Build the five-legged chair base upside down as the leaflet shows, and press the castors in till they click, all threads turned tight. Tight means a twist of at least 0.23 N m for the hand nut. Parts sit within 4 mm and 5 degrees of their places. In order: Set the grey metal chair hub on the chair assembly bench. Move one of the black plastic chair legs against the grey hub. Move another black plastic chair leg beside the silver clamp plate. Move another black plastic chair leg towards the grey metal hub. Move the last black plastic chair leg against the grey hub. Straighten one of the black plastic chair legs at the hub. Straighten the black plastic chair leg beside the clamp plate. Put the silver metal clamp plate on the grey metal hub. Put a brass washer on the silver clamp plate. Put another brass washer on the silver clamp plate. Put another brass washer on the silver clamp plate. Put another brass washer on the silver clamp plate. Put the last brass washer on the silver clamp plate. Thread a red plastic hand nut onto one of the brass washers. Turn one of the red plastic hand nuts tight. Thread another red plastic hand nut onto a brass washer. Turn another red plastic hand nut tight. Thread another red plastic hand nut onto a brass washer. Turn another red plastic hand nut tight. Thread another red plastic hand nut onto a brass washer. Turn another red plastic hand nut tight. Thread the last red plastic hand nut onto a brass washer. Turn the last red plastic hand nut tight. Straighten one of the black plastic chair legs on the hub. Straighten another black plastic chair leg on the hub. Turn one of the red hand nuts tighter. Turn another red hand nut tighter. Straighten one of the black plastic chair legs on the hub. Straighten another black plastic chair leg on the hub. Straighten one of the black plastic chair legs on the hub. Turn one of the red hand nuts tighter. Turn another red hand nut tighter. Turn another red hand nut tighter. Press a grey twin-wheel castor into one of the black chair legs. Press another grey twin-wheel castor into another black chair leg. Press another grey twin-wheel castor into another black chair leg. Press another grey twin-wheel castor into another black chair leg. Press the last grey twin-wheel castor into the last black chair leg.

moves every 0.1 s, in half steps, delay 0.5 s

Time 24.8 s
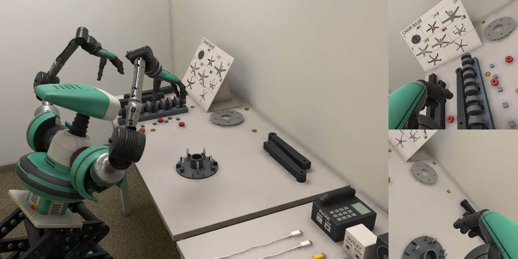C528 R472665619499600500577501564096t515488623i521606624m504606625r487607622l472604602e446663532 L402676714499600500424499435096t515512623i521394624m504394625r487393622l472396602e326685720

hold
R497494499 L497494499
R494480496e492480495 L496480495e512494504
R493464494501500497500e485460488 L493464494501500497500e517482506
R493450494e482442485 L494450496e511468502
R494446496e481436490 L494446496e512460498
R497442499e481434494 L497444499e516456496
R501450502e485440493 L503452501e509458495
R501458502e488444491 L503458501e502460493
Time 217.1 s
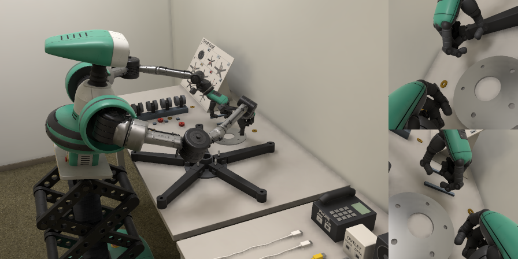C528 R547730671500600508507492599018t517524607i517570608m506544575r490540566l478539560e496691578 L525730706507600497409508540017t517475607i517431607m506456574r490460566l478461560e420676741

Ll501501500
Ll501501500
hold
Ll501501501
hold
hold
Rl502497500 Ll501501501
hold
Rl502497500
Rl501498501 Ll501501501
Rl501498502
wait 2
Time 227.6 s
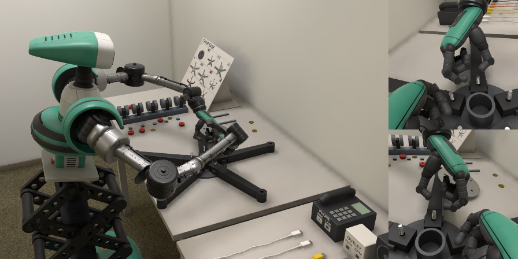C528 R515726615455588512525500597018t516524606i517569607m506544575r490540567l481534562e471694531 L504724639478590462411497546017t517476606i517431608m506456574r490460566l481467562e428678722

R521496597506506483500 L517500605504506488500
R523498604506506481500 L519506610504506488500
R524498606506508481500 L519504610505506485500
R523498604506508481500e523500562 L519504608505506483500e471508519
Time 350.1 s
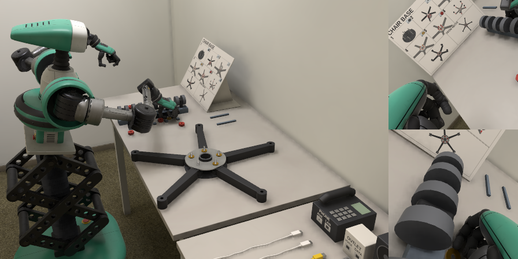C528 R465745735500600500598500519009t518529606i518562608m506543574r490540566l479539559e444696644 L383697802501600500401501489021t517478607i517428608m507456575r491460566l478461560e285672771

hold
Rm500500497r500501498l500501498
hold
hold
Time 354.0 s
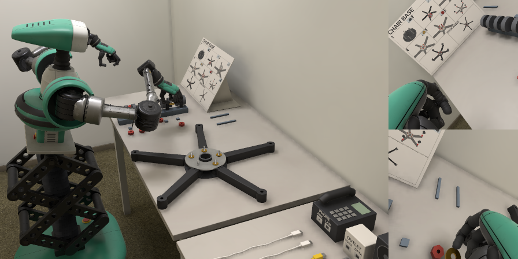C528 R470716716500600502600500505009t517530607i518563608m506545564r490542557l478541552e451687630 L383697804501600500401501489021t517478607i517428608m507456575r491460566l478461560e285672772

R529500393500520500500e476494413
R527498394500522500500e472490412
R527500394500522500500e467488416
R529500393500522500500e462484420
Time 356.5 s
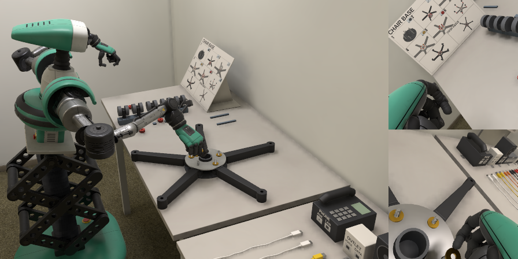C528 R497724611504600507578501437009t517530607i518563608m506545564r490542557l478541552e420674558 L383697804501600500401501489021t517478607i517428608m507456575r491460566l478461560e285672772

hold
hold
hold
R500508500
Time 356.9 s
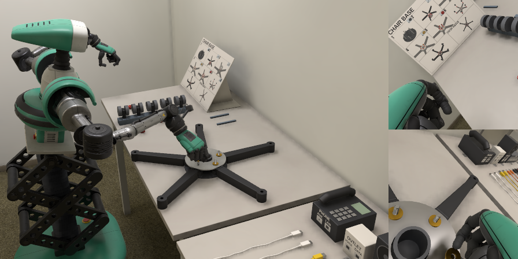C528 R498728610506600508578501438009t517530607i518563608m506545564r490542557l478541552e418674558 L383697804501600500401501489021t517478607i517428608m507456575r491460566l478461560e285672772

R500516500
R500522500
R500520500
R500512500
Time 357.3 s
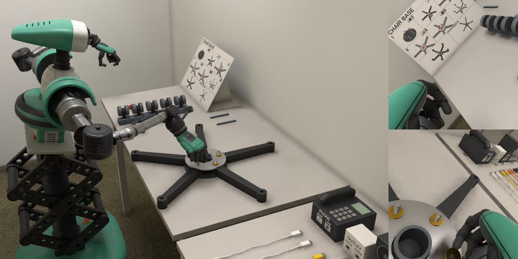C528 R498730610506600508578501438009t517530607i518563608m506545564r490542557l478541552e418674558 L383697804500600500401501489021t517478607i517428608m507456575r491460566l478461560e285672772

hold
hold
Rt499502498i501496498
Rt499501499i500499499
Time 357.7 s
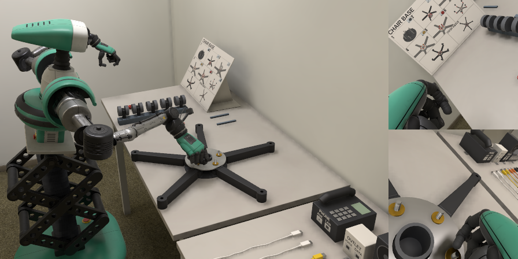C528 R498732610506599508578500438009t517530607i518563608m506545564r490542557l478541552e419674558 L383697804501600500401501489021t517478607i517428608m507456575r491460566l478461560e285672772

Rt500499500i500501500
Ri500501500
Rt501497500i500502500
Rt500493501i499507500m500499504r500498502l500499502
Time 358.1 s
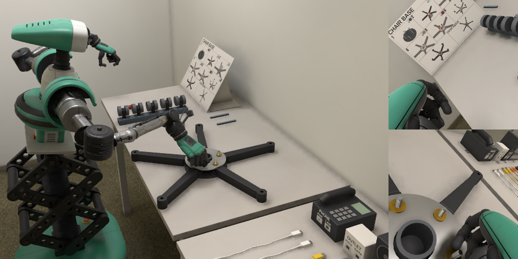C528 R498734610506600508578500438009t517530607i518563608m506545564r490542557l478541552e419675558 L383697804501600500401501489021t517478607i517428608m507456575r491460566l478461560e285672772

Rt500494500i499508500m500500506r500499504l500499504
Rm500499507l500499503
Rm500500505r500500502
Rm500500503r500500502l500500502
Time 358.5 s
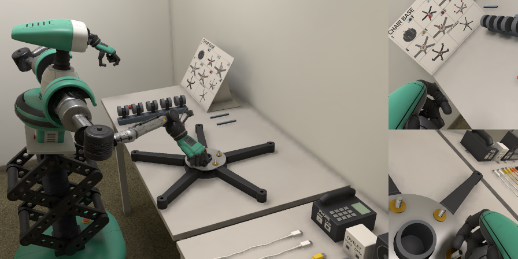C528 R498734610506600508578500438010t517529607i518564608m506545564r490542557l478541552e419675558 L383697804500600500401501489021t517478607i517428608m507456575r491460566l478461560e285672772

Rm500500502r500500502
Rr500500502
R498498501r500500502l501500502
R500482500r500500502
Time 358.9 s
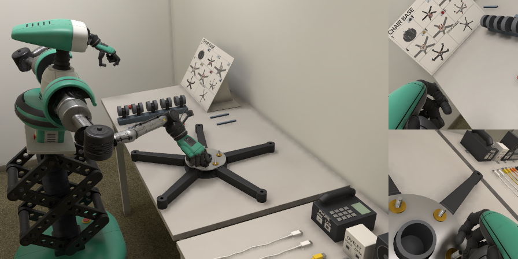C528 R498734610506600508578500438020t517523607i517572608m506544571r490541561l478540555e419675558 L383697804500600500401501489021t517478607i517428608m507456575r491460566l478461560e285672772

R500464500r500500502
R500450500497500503500l500499501
R500444500491500505500r500499501
R501448502488500509500
R501460502488502509500
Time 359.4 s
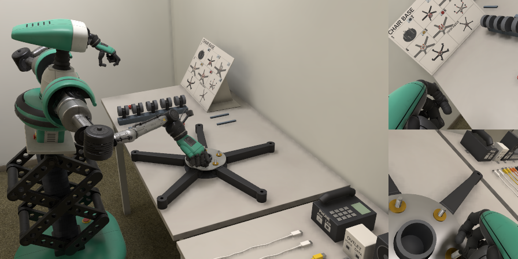C528 R498734610506600508578500438021t517522607i517572608m506543574r490541563l478540558e419675558 L383697804500600500401501489021t517478607i517428608m507456575r491460566l478461560e285672772

R500478500
R500492500l501500500
hold
hold
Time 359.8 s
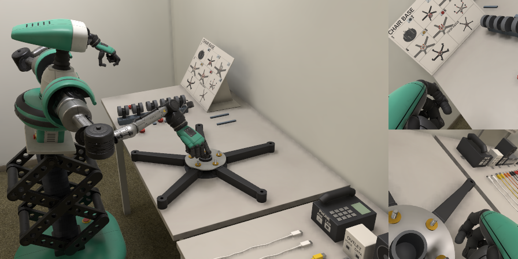C528 R498723610503600505578500438021t517522607i517572608m506543574r490540566l478539559e420674559 L383697804501600500401501489021t517478607i517428608m507456575r491460566l478461560e285672772

hold
Rt500498504i500503505m500500504
Rt500489513i501514514m499505523
Rt502477517i501526516m499528544
Rt498470511i504528508m500552543
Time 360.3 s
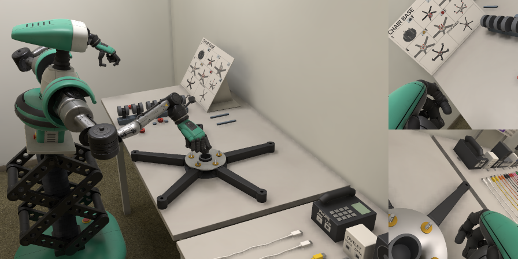C528 R498719610500600501578500437021t517522607i517572608m506543574r490540566l479539559e422675561 L383697804500600500401501489021t517478607i517428608m507456575r491460566l478461560e285672772

Rt498478503i506514502m501554525
Rt497489499i506506499m502533505
Rt499496499m501515500
hold
R501494502500498500500t500503501i500495501m500496500
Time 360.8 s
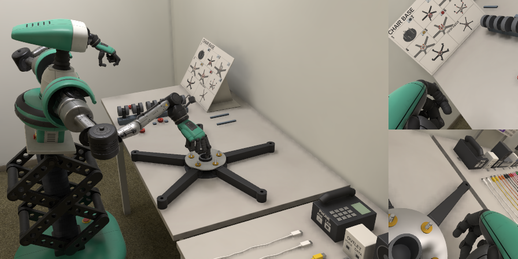C528 R498719610500600501578500437057t518505623i517595625m505559612r490540566l479539559e422675561 L383697804501600500401501489021t517478607i517428608m507456575r491460566l478461560e285672772

R498476511500492500500t500509501i500489501m500489500
R493458528500484500500t500512501i500486501m500489500e508490505
R488462560498468501500t500512500i500489500m500488500
R486476588500454500500t500511500i500489500m500488500
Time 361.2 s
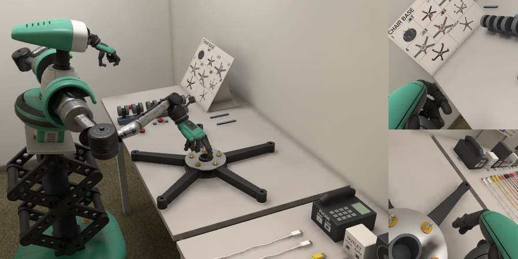C528 R498719610500600501578500437096t515488623i524605624m506605625r490540566l479539559e422675561 L383697804500600500401501489021t517478607i517428608m507456575r491460566l478461560e285672772

R483490604500444500500t500512500i500489500m500488500
R480496608500442500500t500513500i500490500m500489500
R480498608499442498500t500504500i500499500m500499500
R480498608499442498500t500499500i500499500m500498500
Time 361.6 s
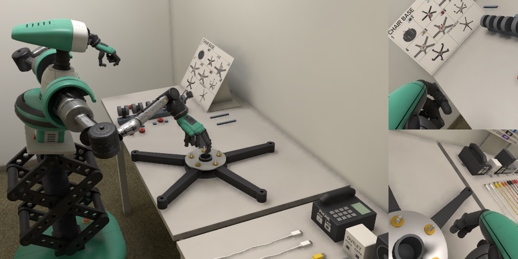C528 R497713614500600500583500444080t515499625i524592626m506594626r490540566l479539559e423675561 L383697803500600500401500489021t517478607i517428608m507456575r491460566l478461560e285673772

R481498609500442500500t500503500i500498500m500497500
R481500609500442500500t500503500m500497500e534514541
R480500608502440499500t500501500m500498500
R482498607502442499500t500501500i500498500m500499500
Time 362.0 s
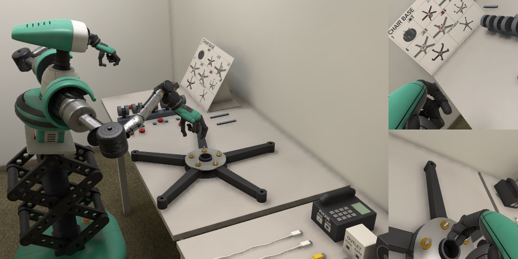C528 R494712636499600500598500481051t515514625i524579626m506579626r490540566l479539559e429677565 L383697804500600500401501489021t517478607i517428608m507456575r491460566l478461560e285673772

R480500608502442499500t500506499i500496499m500497499r500500499l500500499
R481500609500442500500t500502500i500499500m500499500r500500501l500501500
R482500607500442500500i500501500m500501500r500500501l500500501
R482500607502442499500l500500501
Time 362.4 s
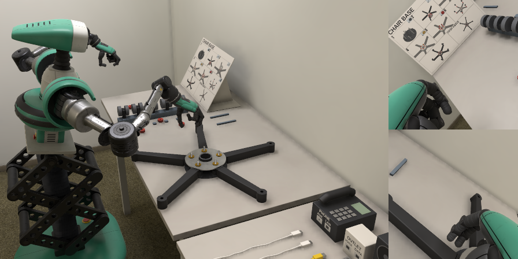C528 R490711659500600499597500524048t515515625i524578626m506577626r490540566l479539559e436681574 L383697804500600500401501489021t517478607i517428608m507456575r491460566l478461560e285673772

R482502607502442499500
R483510604502444499500e523506579
R485538587502454499500
R489564562502468499500
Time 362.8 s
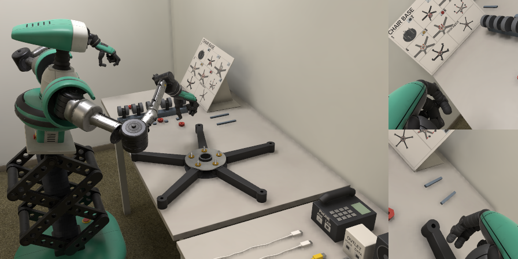C528 R486711682500600499578501562043t515518624i524575625m506576625r490540566l479539559e443685586 L383697804500600501401500489021t517478607i517428608m507456575r491460566l478461560e285672772

R494568536500480500500
R498552518500490500500
R500530506
hold
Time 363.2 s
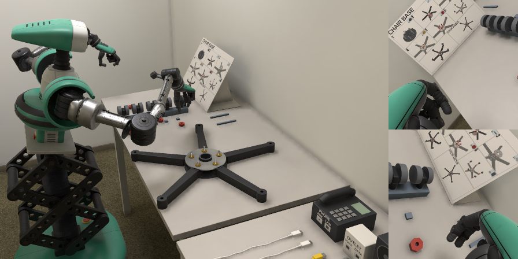C528 R483712702500600499550501587045t515517625i524577625m506577625r490540567l478539560e449687603 L383697804500600501401501489021t517478607i517428608m507456575r491460566l478461560e285672772

hold
hold
R497518503503498501500
R494536507
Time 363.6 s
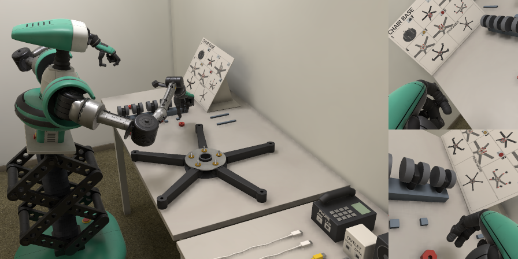C528 R481725712500600499534501594045t515517625i524577625m506577625r490540567l478539560e449692610 L383697804500600500401500489021t517478607i517428608m507456575r491460566l478461560e285672772

R495548508
R496548508500498500500
R495542504
R496532501
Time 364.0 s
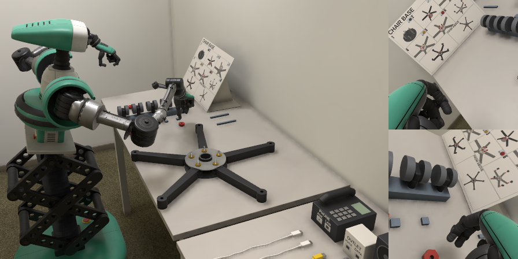C528 R481726712500600500534500594045t515517625i524577625m506577625r490540567l478539560e449692610 L383697804501600500401501489021t517478607i517428608m507456575r491460566l478461560e285672772

R500516500
hold
hold
Rt500504500i500497500m500497500
